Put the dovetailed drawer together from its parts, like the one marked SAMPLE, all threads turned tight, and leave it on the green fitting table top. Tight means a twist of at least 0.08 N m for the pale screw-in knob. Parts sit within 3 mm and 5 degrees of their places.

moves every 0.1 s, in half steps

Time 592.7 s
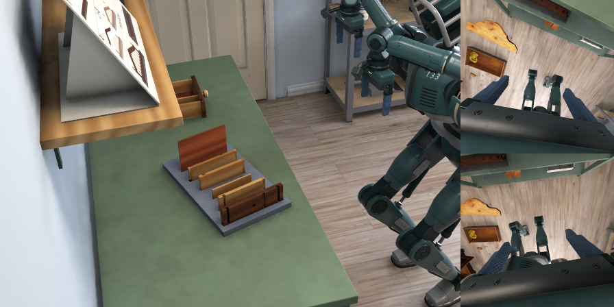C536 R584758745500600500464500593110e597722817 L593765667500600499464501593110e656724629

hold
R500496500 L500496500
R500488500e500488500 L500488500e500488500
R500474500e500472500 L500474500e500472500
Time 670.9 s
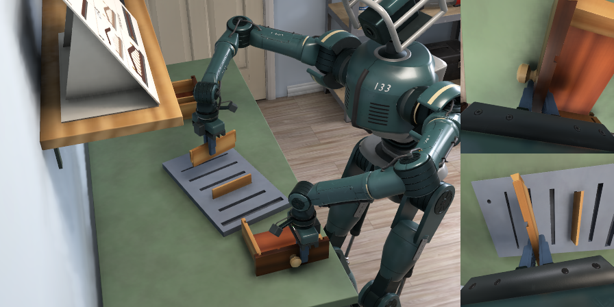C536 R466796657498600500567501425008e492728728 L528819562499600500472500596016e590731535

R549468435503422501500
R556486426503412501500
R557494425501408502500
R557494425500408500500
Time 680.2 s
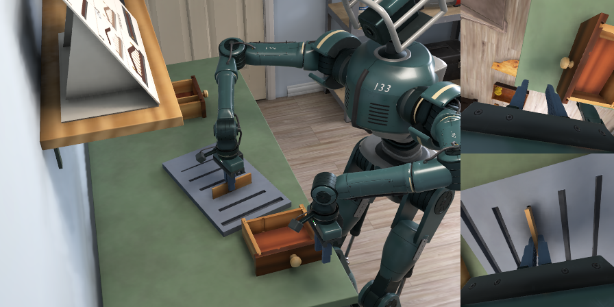C536 R480816637500600500448500585005e486736708 L539797542499600500472500596036e611722529

R500424500
R502416496500502500500
R507416484500512500500
R517424466500528500500
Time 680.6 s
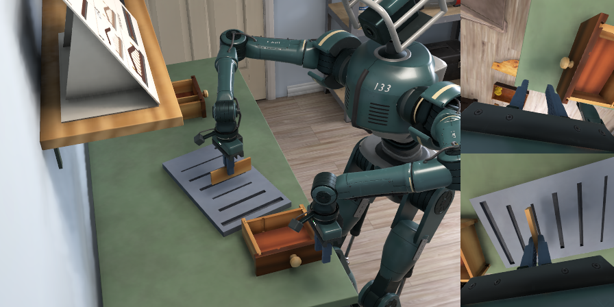C536 R481799636500600499451500587005e487730710 L539797542499600500472500596036e611722529

R530450435502556499500
R542474407500580500500e498478405
R549494393501590502500e504480392 L500500500502500499500
R551498392501594502500
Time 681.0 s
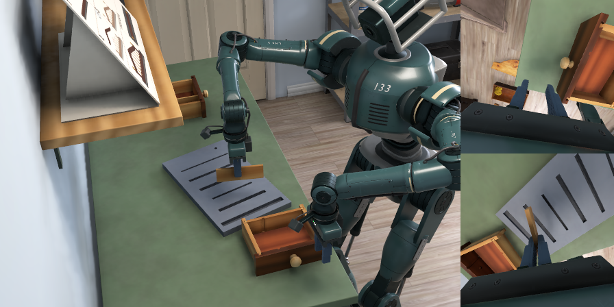C536 R488792619500600501499499600005e487725693 L539797542500600500472500596036e611722529

R553502391498596501500 L500500500
R551504392498594501500
R550504390498596501500
R549506393498594501500
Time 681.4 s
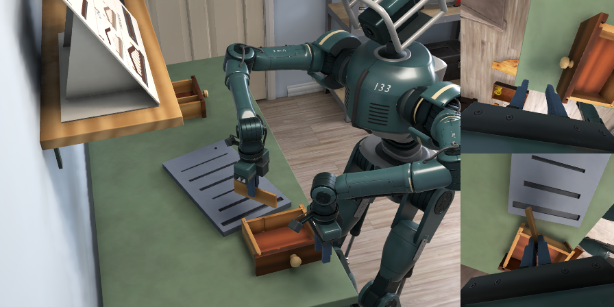C536 R499792596500600501562499578005e492725670 L539797542500600500472500596036e611722529

R549510395498592501500
R545516405498582501500e556508407
R529528436498556501500
R513536471498528501500
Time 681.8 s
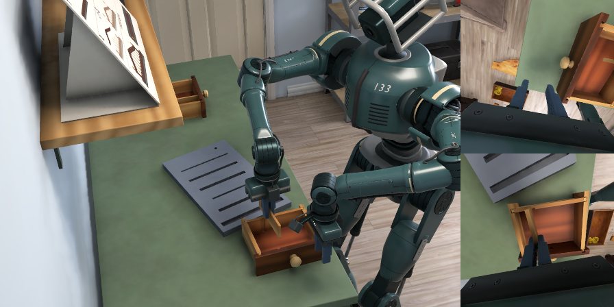C536 R509796577500600501594500533005e503727651 L540797542500600500472500596036e611722529

R503528493500510500500
hold
hold
R498500501
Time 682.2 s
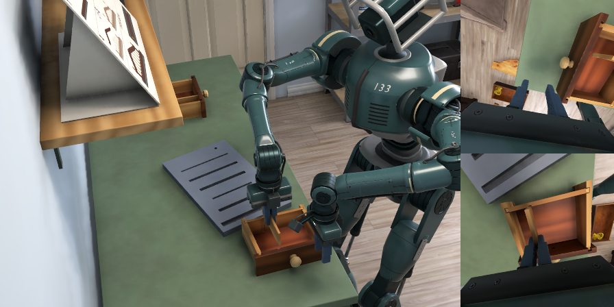C536 R509799576500600501596499529005e503729649 L539797542500600500472500596036e611722529

hold
R498504501498500501500
R498510501
R498512501499500503500
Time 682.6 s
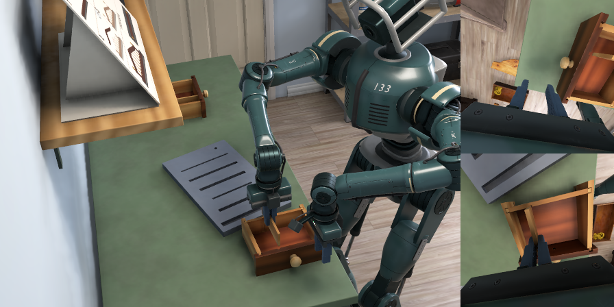C536 R509800576500600500596500529005e503729650 L539797542500600500472500596036e611722529

R498512501
R502510499
R500512500
R500512500
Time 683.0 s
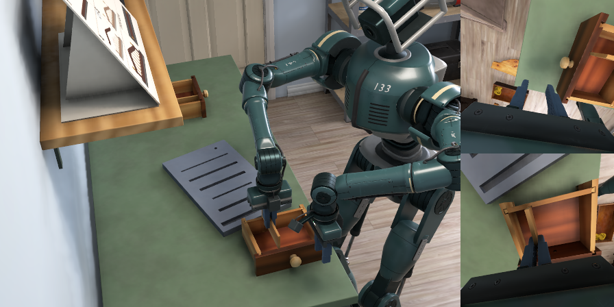C536 R509802576499600500596501529005e503730650 L539797542500600500472500596036e611722529

R500512500
R500510500
R500510500
R500508500
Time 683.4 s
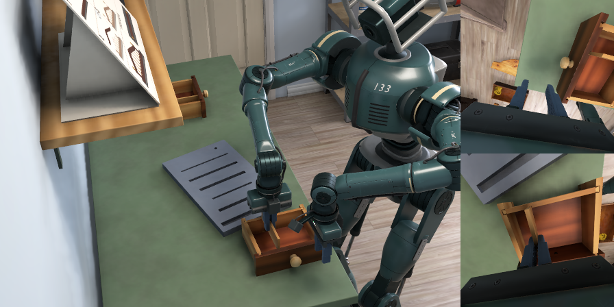C536 R509805576499600500596501529005e503732649 L539797542500600500472500596036e611722529

hold
hold
R500520500
R500542500
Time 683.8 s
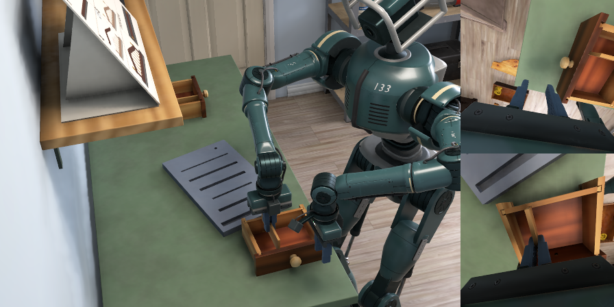C536 R509807576499600500596501529005e503733649 L540797542500600500472500596036e611722529

R500550500
R500542500
R500532500
R500522500
